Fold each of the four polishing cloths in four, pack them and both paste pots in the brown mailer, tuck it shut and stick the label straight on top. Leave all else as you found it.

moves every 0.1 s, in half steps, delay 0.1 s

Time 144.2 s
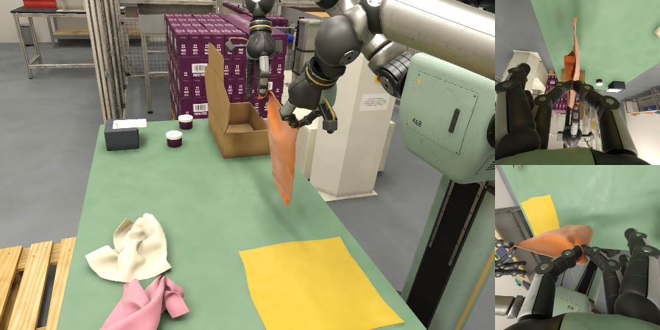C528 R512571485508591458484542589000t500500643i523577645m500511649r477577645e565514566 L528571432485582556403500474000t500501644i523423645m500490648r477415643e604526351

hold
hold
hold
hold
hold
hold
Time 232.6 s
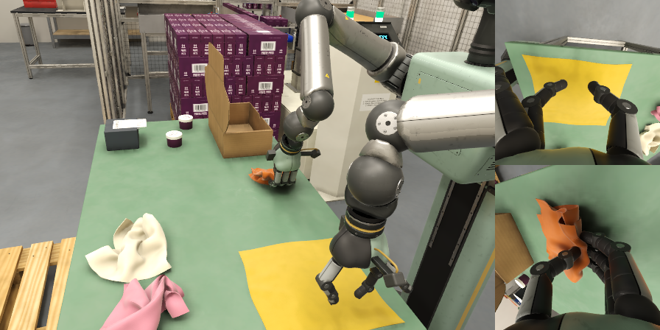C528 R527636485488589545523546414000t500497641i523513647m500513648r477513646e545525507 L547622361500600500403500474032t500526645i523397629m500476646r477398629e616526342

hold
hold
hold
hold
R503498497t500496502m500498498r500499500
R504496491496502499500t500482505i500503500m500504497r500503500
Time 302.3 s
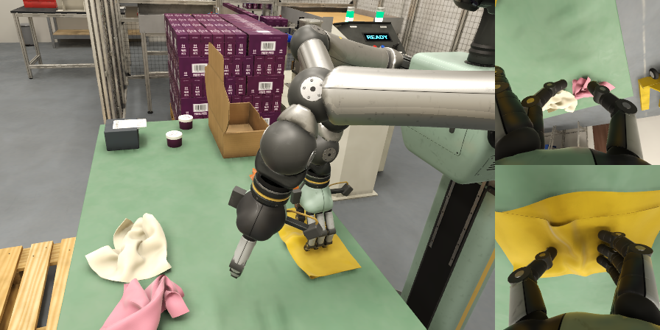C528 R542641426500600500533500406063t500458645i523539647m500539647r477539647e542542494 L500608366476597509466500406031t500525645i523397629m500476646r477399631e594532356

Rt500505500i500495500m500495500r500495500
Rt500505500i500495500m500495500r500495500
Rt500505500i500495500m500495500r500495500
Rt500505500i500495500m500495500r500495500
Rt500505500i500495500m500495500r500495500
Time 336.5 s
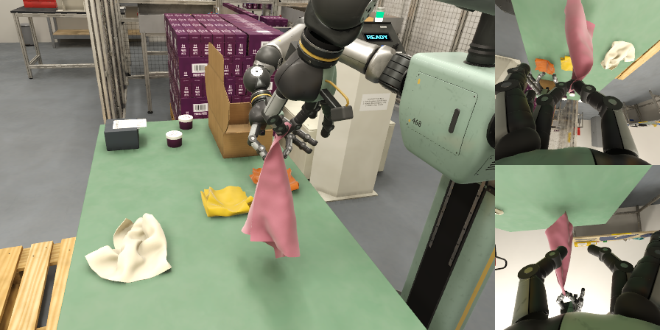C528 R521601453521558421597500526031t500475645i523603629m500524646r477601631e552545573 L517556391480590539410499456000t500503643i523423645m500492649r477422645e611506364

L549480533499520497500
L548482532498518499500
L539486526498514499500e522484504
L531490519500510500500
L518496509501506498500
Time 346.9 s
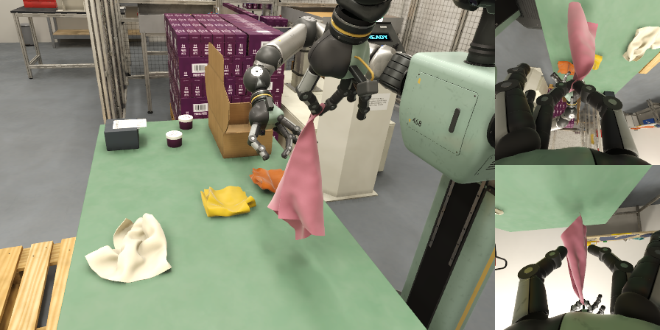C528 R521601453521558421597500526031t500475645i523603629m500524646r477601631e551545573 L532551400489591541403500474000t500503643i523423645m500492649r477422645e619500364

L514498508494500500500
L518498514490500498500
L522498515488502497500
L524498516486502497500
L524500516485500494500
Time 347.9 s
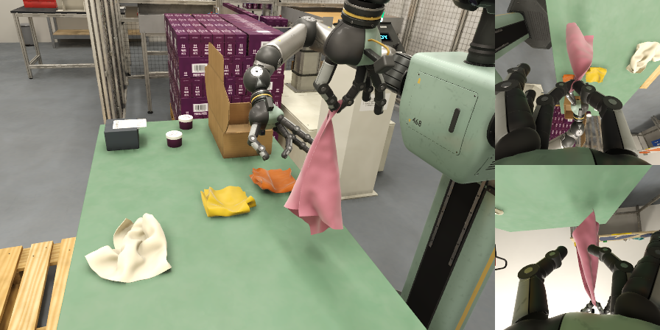C528 R521601453521558421597500526031t500475645i523603629m500524646r477601631e551545573 L541551407495598520403500474000t500503643i523423645m500492649r477422645e622493375

L524498516486500497500
L524500516486500497500
L523500513486500497500
L520500510489500496500
L515500506493500497500
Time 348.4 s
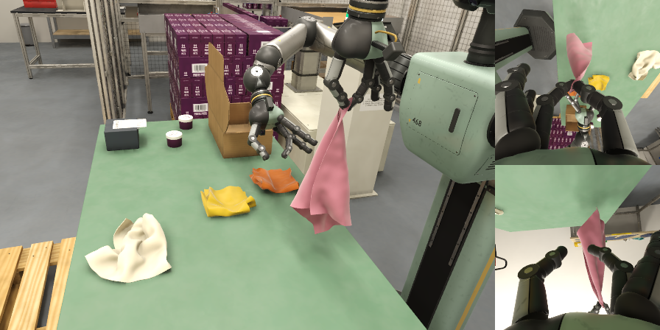C528 R521601453521558421597500526031t500475645i523603629m500524646r477601631e551545573 L547551411497600507403499474000t500503643i523423645m500492649r477422645e624489383

L509498504
hold
hold
hold
hold
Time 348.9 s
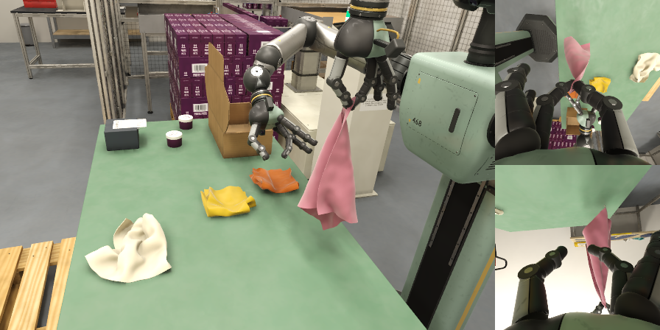C528 R521601453521558421597500526031t500475645i523603629m500524646r477601631e551545573 L548551411498600505403500474000t500503643i523423645m500492649r477422645e624488385

hold
L503500499
hold
L503500499
hold
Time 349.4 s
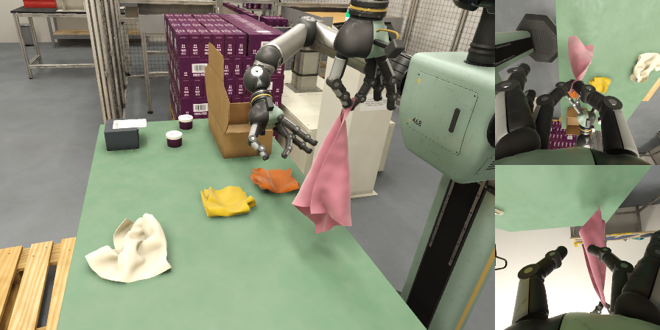C528 R521601453521558421597500526031t500475645i523603629m500524646r477601631e551545573 L548551411498600505403500474000t500503643i523423645m500492649r477422645e624488385

hold
hold
hold
hold
hold
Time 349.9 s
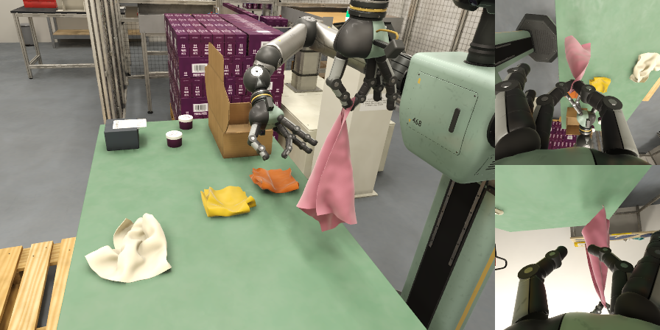C528 R521601453521558421597500526031t500475645i523603629m500524646r477601631e551545573 L548551412498600505403500474000t500503643i523423645m500492649r477422645e624488385

hold
hold
hold
hold
hold
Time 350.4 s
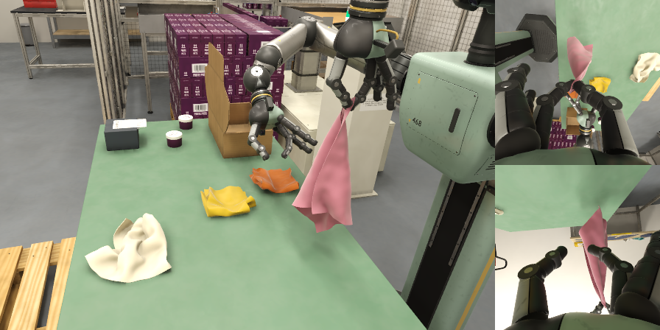C528 R521601453521558421597500526031t500475645i523603629m500524646r477601631e551545573 L548551411498600505403500474000t500503643i523423645m500492649r477422645e624488385

hold
hold
hold
hold
hold
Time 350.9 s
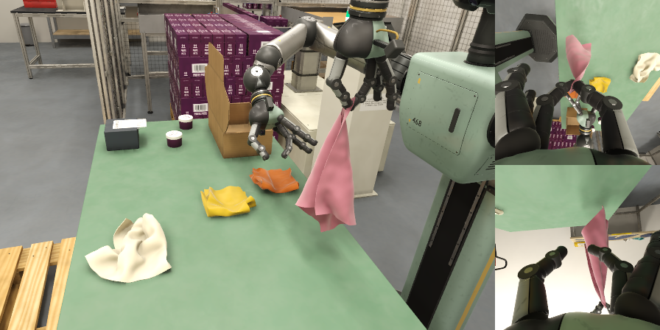C528 R521601453521558421597500526031t500475645i523603629m500524646r477601631e551545573 L548551412498600505403500474000t500503643i523423645m500492649r477422645e624488385

hold
hold
hold
hold
hold
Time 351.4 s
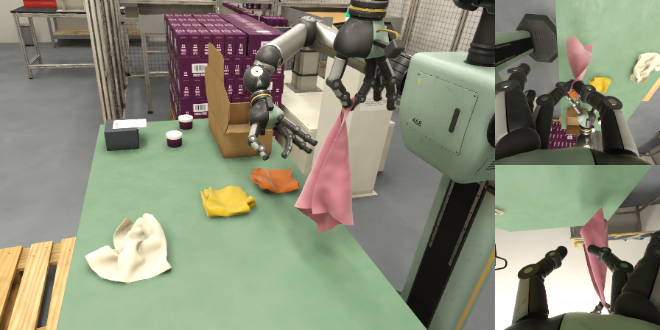C528 R521601453521558421597500526031t500475645i523603629m500524646r477601631e551545573 L548551412498600505403500474000t500503643i523423645m500492649r477422645e624488385

hold
hold
hold
hold
hold
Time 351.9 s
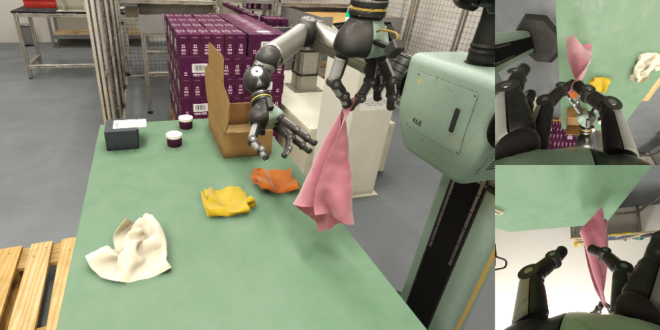C528 R521601453521558421597500526031t500475645i523603629m500524646r477601631e551545573 L548551412498600505403500474000t500503643i523423645m500492649r477422645e624488385

hold
hold
hold
hold
hold
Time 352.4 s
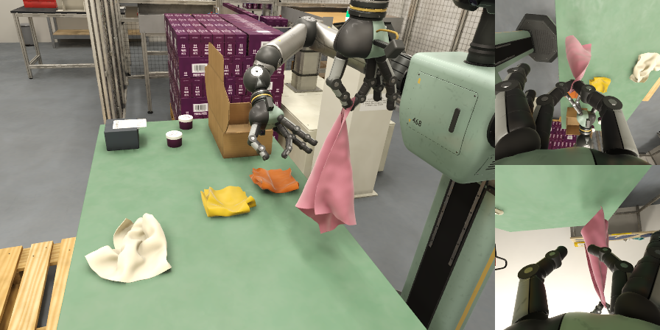C528 R521601453521558421597500526031t500475645i523603629m500524646r477601631e551545573 L548551412498600505403500474000t500503643i523423645m500492649r477422645e624488385

hold
hold
hold
hold
hold
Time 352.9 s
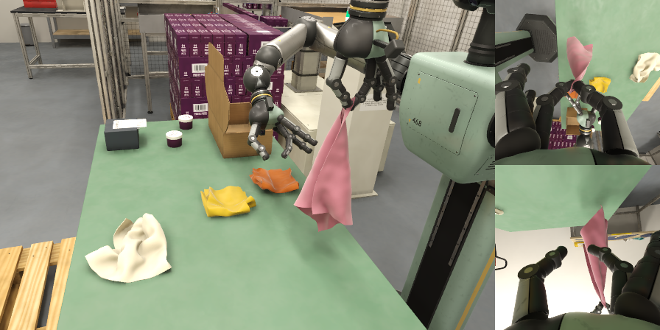C528 R521601453521558421597500526031t500475645i523603629m500524646r477601631e551545573 L548551412498600505403500474000t500503643i523423645m500492649r477422645e624488385

hold
hold
hold
hold
hold
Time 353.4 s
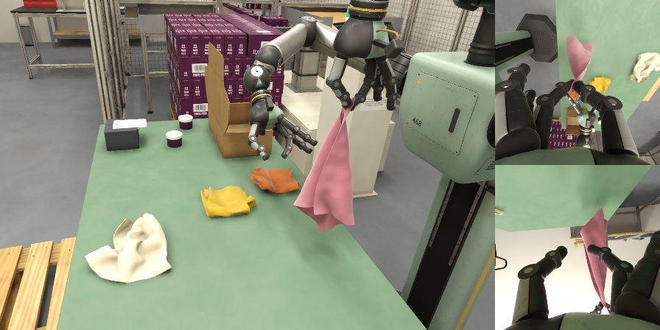C528 R521601453521558421597500526031t500475645i523603629m500524646r477601631e551545573 L548551412498600505403500474000t500503643i523423645m500492649r477422645e624488385

hold
hold
hold
hold
L501498498496506500500
L499498497493512501500
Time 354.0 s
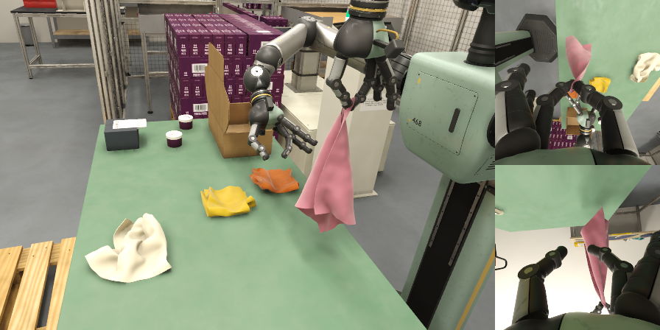C528 R521601453521558421597500526031t500475645i523603629m500524646r477601631e551545573 L548551412498600505403500474000t500503643i523423645m500492649r477422645e624488385

L496498500491518501500
L494498498488522502500
L494498498487524501500
L494498498487524501500
L494498498488524504500
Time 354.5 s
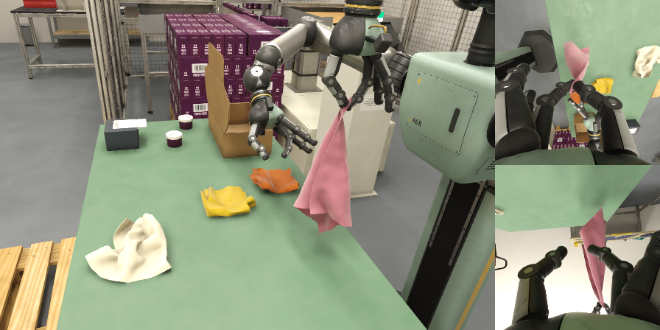C528 R521601453521558421597500526031t500475645i523603629m500524646r477601631e551545573 L546551411498600496400497491000t500503643i523423645m500492649r477422645e624486393

L495498496488526504500
L495498496487526501500
L494498498486524503500
L494498498486524503500
L494500498487524501500e494502515
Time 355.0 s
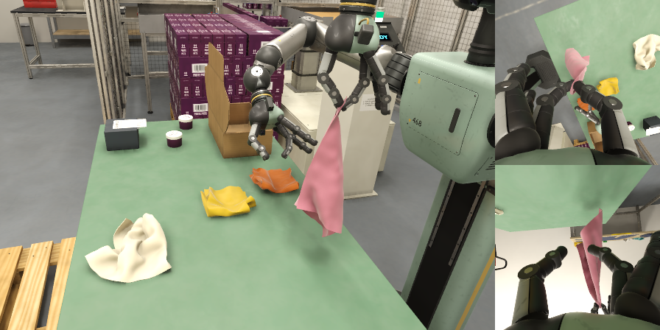C528 R521601453521558421597500526031t500475645i523603629m500524646r477601631e551545573 L544551410494599485401496515000t500503643i523423645m500492649r477422645e625484400

L494498498488524502500
L495498496488524502500
L495498496486524503500
L494500498488524504500e496502505
L494498498488524504500e492504493
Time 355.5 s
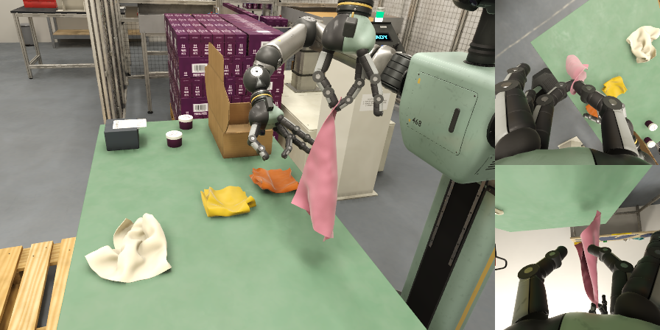C528 R521601453521558421597500526031t500475645i523603629m500524646r477601631e551545573 L541551410487596475407498538000t500503643i523423645m500492649r477422645e626484404

L495500496488524504500
L495500496489524506500e501500481
L497500497491524512500e503502467
L496498494491524512500
L496498494491524512500e504504467
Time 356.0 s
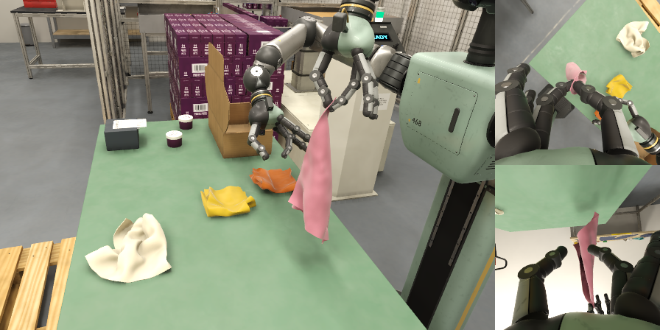C528 R521601453521558421597500526031t500475645i523603629m500524646r477601631e551545573 L538551409474591468420498560000t500502642i523423645m500492649r477422645e627484398

L496498499490522513500e500506461
L495500496490522513500
L493502495491524512500
L495500496491524512500e505508465
L497498497491524512500e497512458
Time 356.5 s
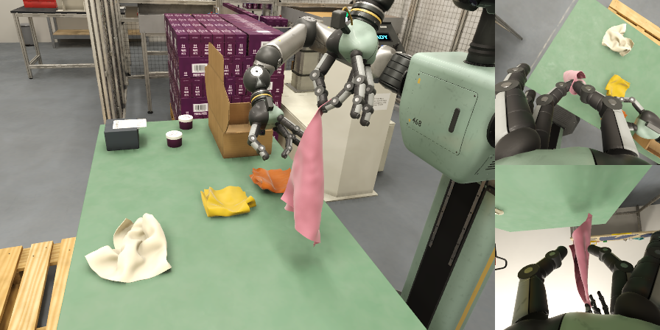C528 R521601453521558421597500526031t500475645i523603629m500524646r477601631e551545573 L536551408457584468435496576000t500502642i523423645m500492649r477422645e630485389

L496500494491524512500
L494502493491522512500e500514461
L495500496490522513500e496518457
L495500496491524512500
L495498496491524512500
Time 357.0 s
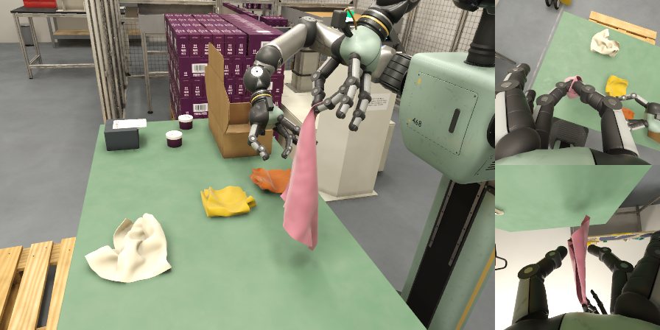C528 R521601453521558421597500526031t500475645i523603629m500524646r477601631e551546573 L533551408443577471452497588000t500502642i523423645m500492649r477422645e631488380

L497500497492518510500e502512473
L500498496493512506500
L499500497497506503500
L501500498
hold
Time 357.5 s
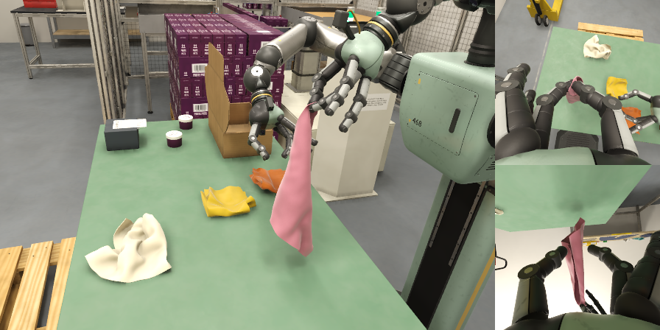C528 R521601453521558421597500526031t500475645i523603629m500524646r477601631e551545573 L532551407434571475466501594000t500501642i523423645m500492649r477422645e632490373

hold
hold
L503498499500500500500
L503498499
hold
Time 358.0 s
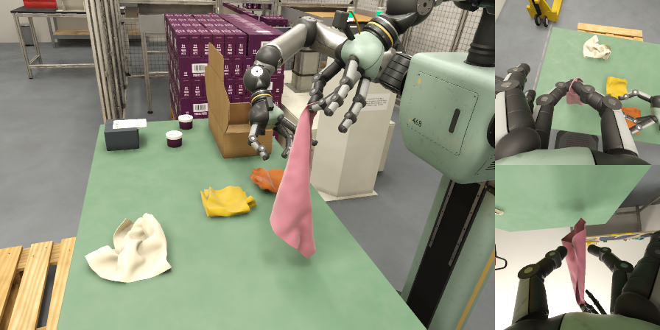C528 R521601453521558421597500526031t500475645i523603629m500524646r477601631e551545573 L532551407434571476466500594000t500501642i523423645m500491649r477422645e632490373

hold
hold
hold
hold
R503498499
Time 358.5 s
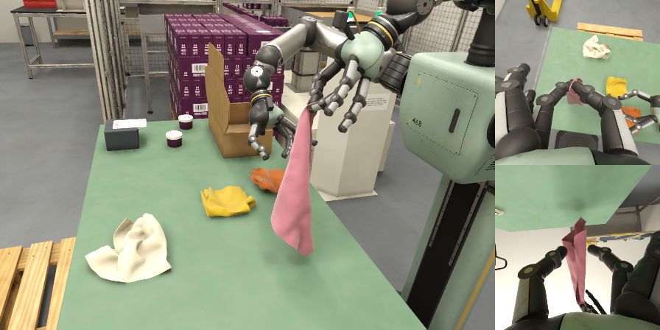C528 R521601453521558421597500526031t500475645i523603629m500524646r477601631e551545573 L532551407434571476466500594000t500501642i523423645m500491649r477422645e632490373

hold
hold
hold
hold
hold
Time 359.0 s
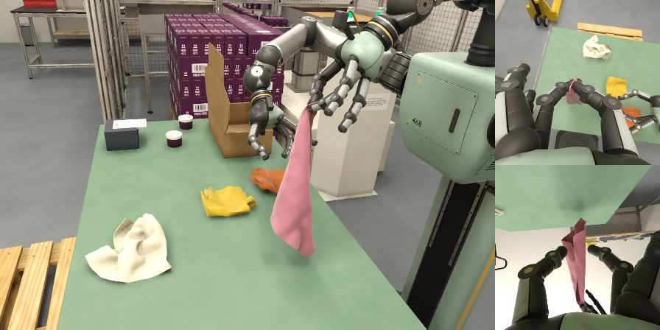C528 R521601453521558421597500526031t500475645i523603629m500524646r477601631e551545573 L532551407434571476466500594000t500501642i523423645m500491649r477422645e632490373

hold
hold
hold
hold
hold
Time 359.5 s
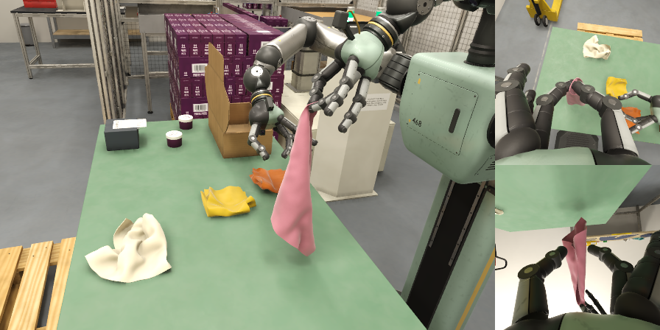C528 R521601453521558421597500526031t500475645i523603629m500524646r477601631e551545573 L532551407434571476466500594000t500501642i523423645m500491649r477422645e632490373

hold
hold
hold
hold
hold
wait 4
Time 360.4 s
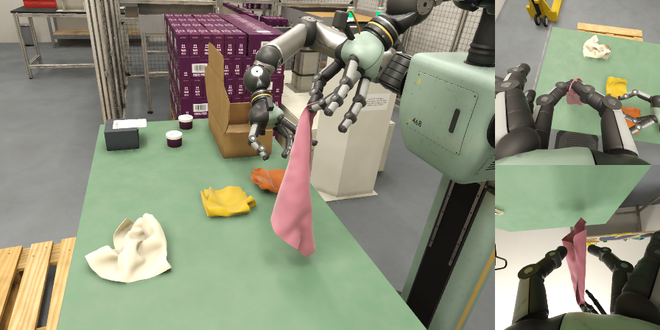C528 R521601453521558421597500526031t500475645i523603629m500524646r477601631e551545573 L532551407434571476466500594000t500501642i523423645m500491649r477422645e632490373

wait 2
R505498493496504500500t500498500m500502500
R507500488493510501500t500497500m500503500
R509500482491514501500
R509498478487518499500
R512502475487520499500e503516510
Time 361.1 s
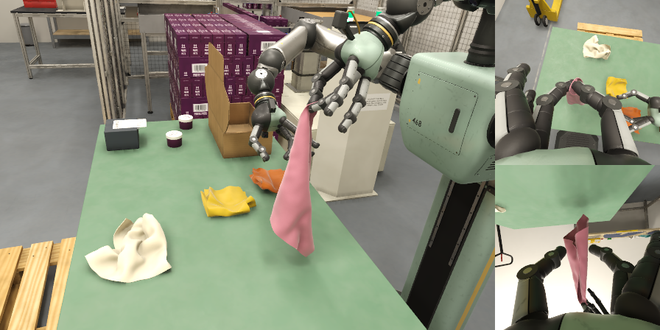C528 R522601449515553417598501518036t500472645i523603629m500526646r477601631e552549575 L532551407434571476466500594000t500501642i523423645m500491649r477422645e632490373

R512502475487520501500
R512500475487520501500
R512500475485520500500
R512500475485520500500
R510500474487520501500
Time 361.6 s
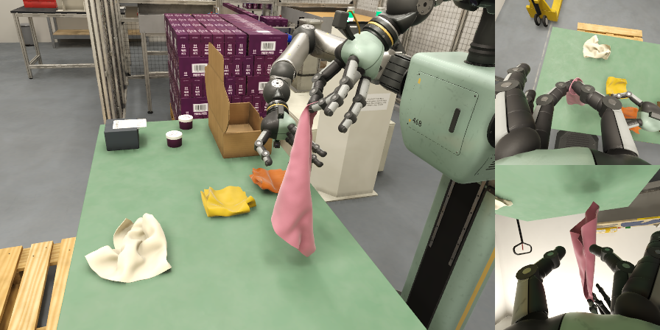C528 R524602442498542409600502499037t500472645i523603629m500527646r477601631e552554577 L532551407434571476466500594000t500501642i523423645m500491649r477422645e632490373

R511500472487518501500
R513502473487518501500
R513502473487520499500
R512502475487520499500
R508500480489516500500
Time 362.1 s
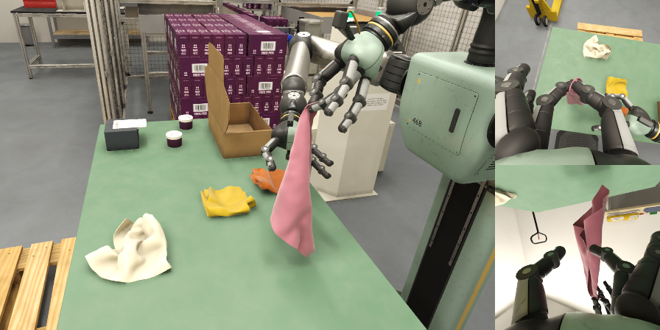C528 R526602435483532407598501483037t500472645i523603629m500527646r477601631e550559575 L532551407434571476466500594000t500501642i523423645m500491649r477422645e632490373

R509500484491510501500
hold
R503498497497502501500
R502498501
hold
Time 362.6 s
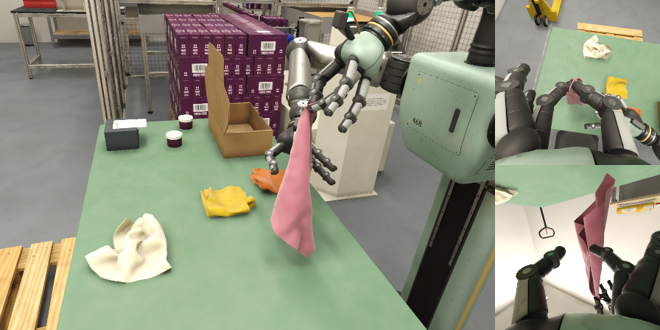C528 R527603432475526407597500474037t500472645i523603629m500527646r477601631e548563572 L532551407434571476466500594000t500501642i523423645m500491649r477422645e632490373

Rt500502500m500499500r500502498
R501498498500496500500t500505500m500495500e498492495
R499500497500492500500
R495500496500488500500t500505500m500495500r500502498
R494500493497486501500t500504499i500499501m500495499
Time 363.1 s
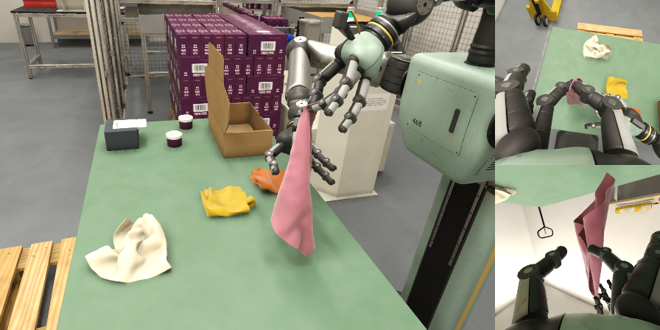C528 R527603432478526406597500477031t500475645i523603629m500523646r477601631e548562572 L532551407434571476466500594000t500501642i523423645m500491649r477422645e632491373

R495500491497484501500t500510497i500495504m500486495r500499500
R497502490498482499500t500502500i500499500m500498500r500502498
R498502488498482499500t500499501i500501499m500503502r500504496
R496502488497484501500m500507503r500504496
R497502486497484501500r500504496
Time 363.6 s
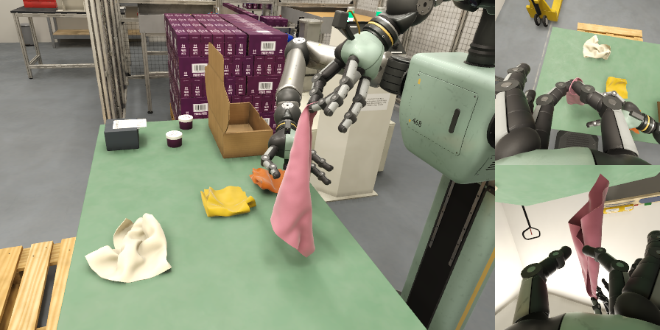C528 R525603430492524403600500492019t500481644i523601630m500517646r477599633e547562570 L532551407434571476466500594000t500501642i523423645m500491649r477422645e632491373

R500504483497484501500
R500504483497484501500t500499500r500504496
R500504478498484499500
R503504471498484499500
R506506464497486501500r500504496
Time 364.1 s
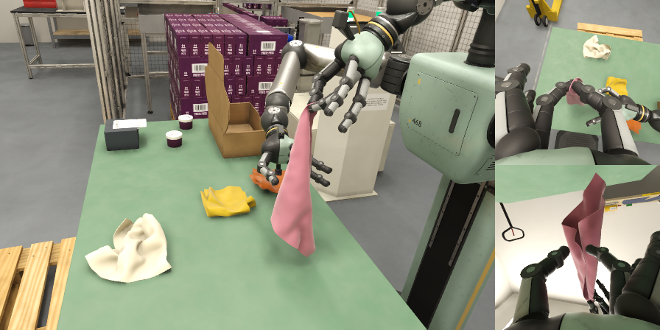C528 R524605425507522403600500507025t500478645i523603629m500520647r477598633e543564564 L532551407434571476466500594000t500501642i523423645m500491649r477422645e632491373

R507506466499490502500e481504460
R505504476500494500500e488500471
R504500489e493500484
Rr500504496
hold
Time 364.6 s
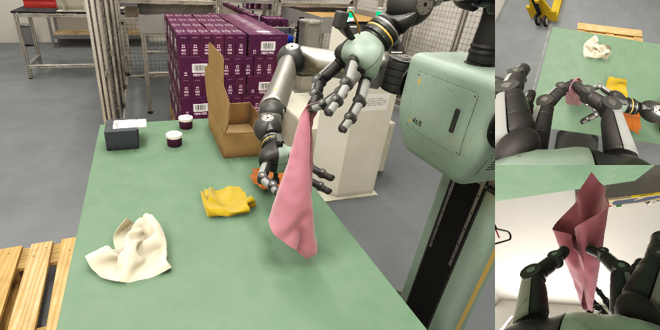C528 R525606418515521403599500516025t500478645i523603629m500520647r477598633e539565556 L532551407434571476466500594000t500501642i523423645m500491649r477422645e632490373

R502498501
hold
Rr500504496
hold
hold
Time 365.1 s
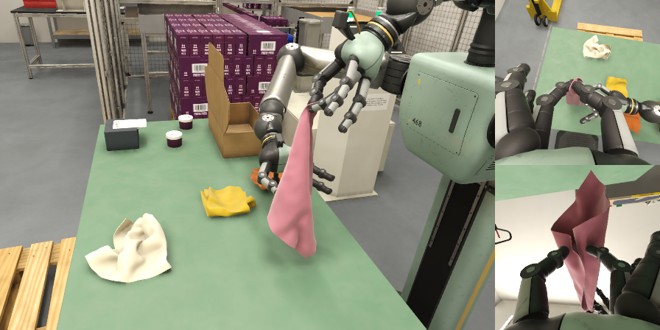C528 R525606418515521403599500516025t500478645i523603629m500520647r477597634e539565556 L532551407434571476466500594000t500501642i523423645m500491649r477422645e632490373

hold
hold
Rr500504497
hold
hold
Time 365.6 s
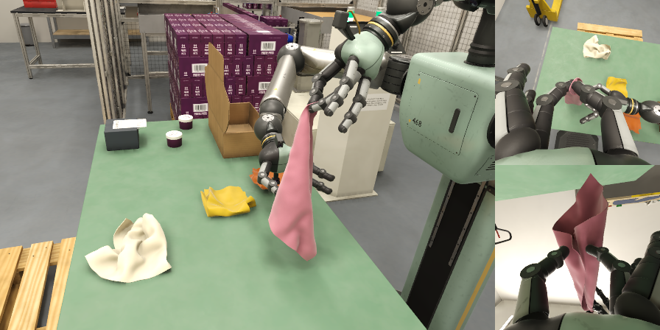C528 R525606418515521403599500516025t500478645i523603629m500520647r477597634e539565556 L532551407434571476466500594000t500501642i523423645m500491649r477422645e632490373

Rr500504496
hold
Rt500501500m500499500
Rt500504500m500495500
Rt500505500
Rt500505500m500495500
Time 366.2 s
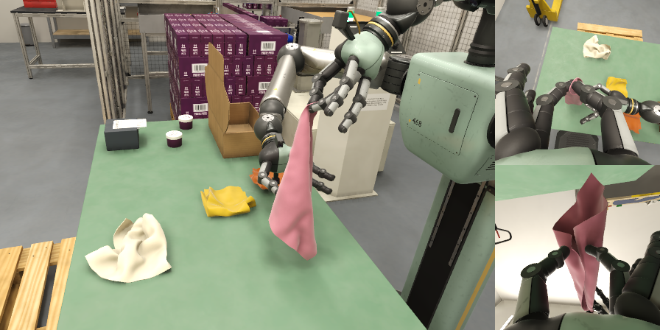C528 R525606418515521403599500516019t500481645i523603629m500517647r477599633e539565556 L532551407434571476466500594000t500501642i523423645m500491649r477422645e632490373

Rt500505500m500494500
Rt500505500m500495500
Rt500505500m500494500
Rt500505500m500494500
Rt500505500m500494500
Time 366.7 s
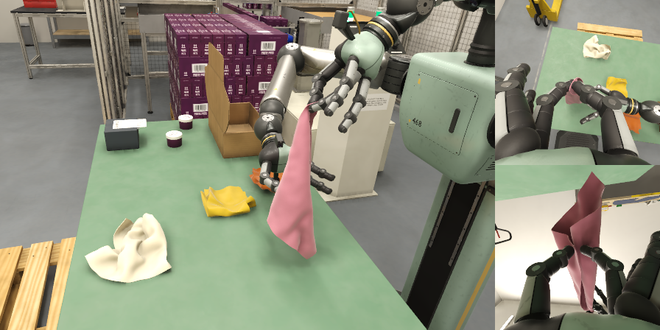C528 R525606418515521403599500516006t500487645i523603629m500511647r477598633e539565556 L532551407434571476466500594000t500501642i523423645m500491649r477422645e632490373

Rt500505500m500494500
Rt500505500m500494500
Rt500505500m500494499
Rt500506500m500494499
Rt500506500
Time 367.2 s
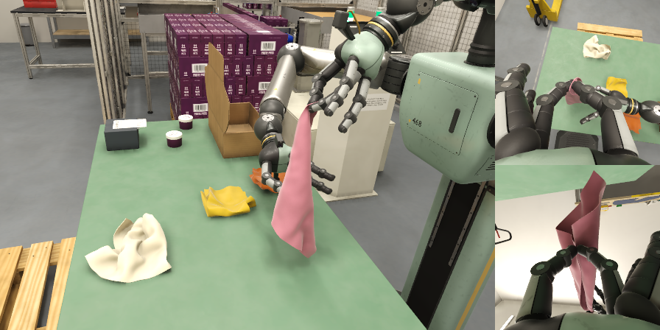C528 R525606418515521403599500516000t500492646i523603629m500505648r477598633e539565556 L532551407434571476466500594000t500501642i523423645m500491649r477422645e632490373

Rt500504498m500493497
Rt500515492i500496504m500475486r500502498
Rt500525485i500494505m500461474r500499501
Rt500529481i500494505m500456466r500496503
Rt500528482i500494505r500495504
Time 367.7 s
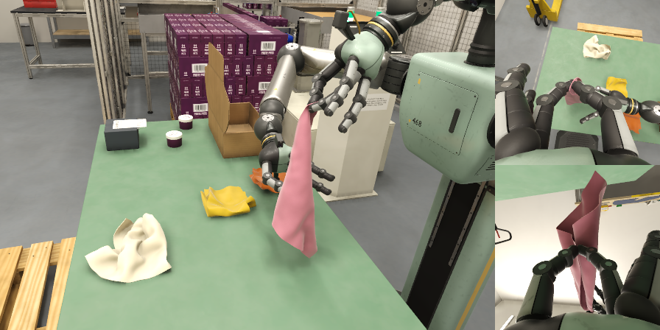C528 R525606418515521403599500516000t500494645i523599633m500505648r477597634e539565556 L532551407434571476466500594000t500501642i523423645m500491649r477422645e632490373

Ri500494505r500494504
Ri500493505r500494504
Ri500494505
Rr500495503
Ri500496502r500495503
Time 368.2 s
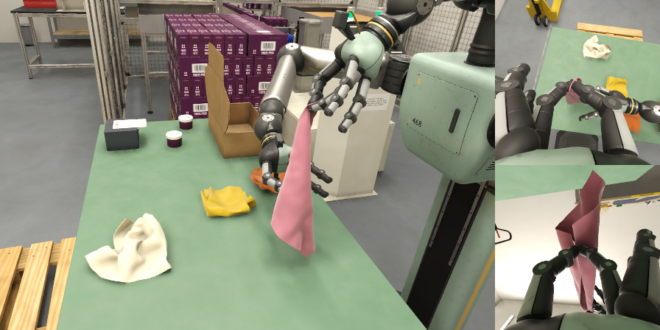C528 R525606418515521403599500516000t500495645i523591639m500505648r477589640e539565556 L532551407434571476466500594000t500501642i523423645m500491649r477422645e632490373

Ri500498501r500495503
Rr500496502
hold
Rm500457467r500498501
Rt500520487i500508495m500465475r500503498
R502498501t500502496i500515490m500489491r500512492
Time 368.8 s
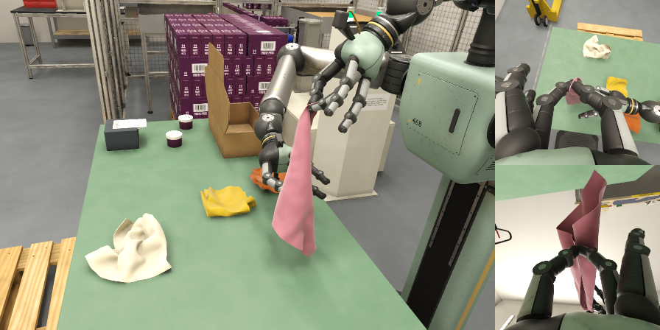C528 R525606418515521403599500516000t500495645i523584643m500505648r477583643e539565556 L532551407434571476466500594000t500501642i523423645m500491649r477422645e632490373

Rt500486500i500513491m500511498r500513491
Rt500484500i500513490m500516499r500513491
Rt500486501r500510493
Ri500504496r500507494
Ri500503497r500504496
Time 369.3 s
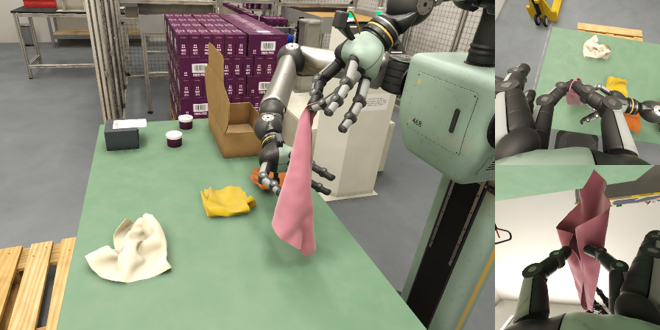C528 R525606418515521403599500516023t500479645i523600632m500519647r477601630e539565556 L532551407434571476466500594000t500501642i523423645m500491649r477422645e632490373

Ri500504497
R501500503i500504496r500504496
R499500502r500504496
R499500504i500501499
hold
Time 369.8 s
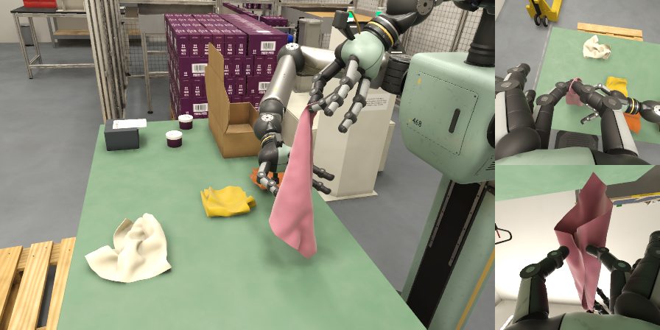C528 R525606419515521403599500516025t500478645i523602629m500521647r477599632e540565556 L532551407434571476466500594000t500501642i523423645m500491649r477422645e632490373

R501498503
R501498503
R500498504r500504496
hold
hold
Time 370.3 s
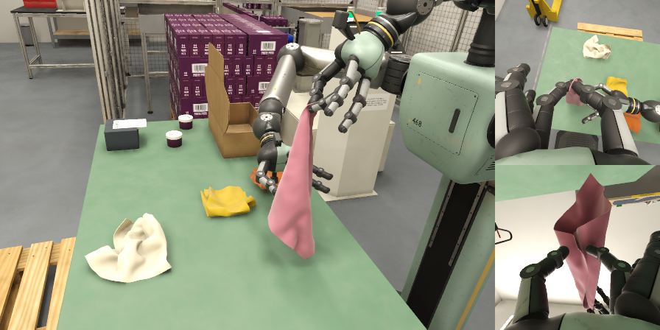C528 R524606420515521403599500515025t500478645i523602629m500521647r477598633e540565557 L532551407434571476466500594000t500501642i523423645m500491649r477422645e632490373

Rr500504496
hold
hold
Rr500504496
hold
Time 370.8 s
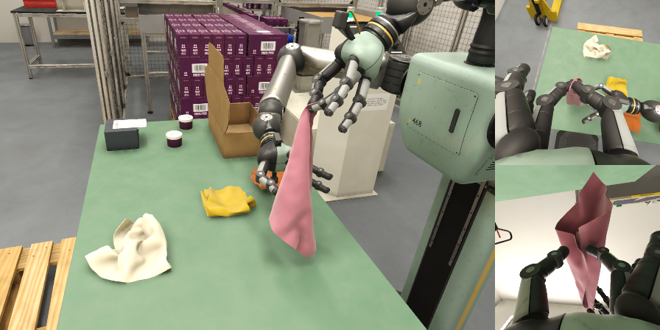C528 R524606419515521403599500516025t500478645i523602629m500521647r477598633e540565557 L532551407434571476466500594000t500501642i523423645m500491649r477422645e632490373

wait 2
Rr500504496
R501500498
R501500496
R503498493
R502498490r500504496
